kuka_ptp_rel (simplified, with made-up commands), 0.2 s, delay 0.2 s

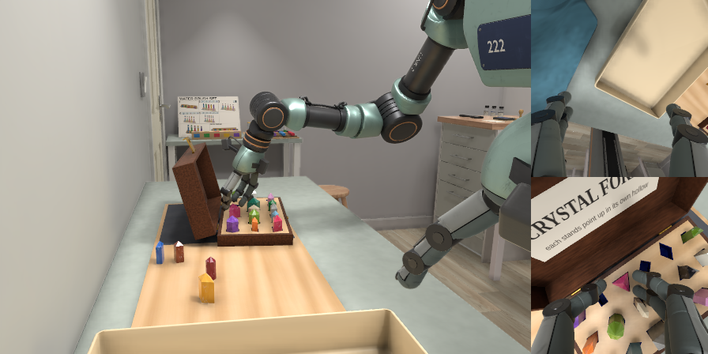R joints -4 41 105 23 -82 139, 473 -476 76, 31 -27 -91, -63 -78 1, 35, tips 0 -27 146, 12 26 147, -12 26 147. L joints 0 47 130 68 -107 156, 363 281 189, 0 -26 -97, 50 -84 22, 126, tips 0 75 145, 12 -74 147, -12 -74 147. Torso joints 763. Base. Camera 566 505 348, -17 -96 -21, -99 17 0

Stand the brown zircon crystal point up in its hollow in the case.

R: PTP_REL {A1 3.96, A2 -7.59, A3 1.18, A4 -5.79, A5 -7.06, A6 -8.63}
R: GRIP(36.4)
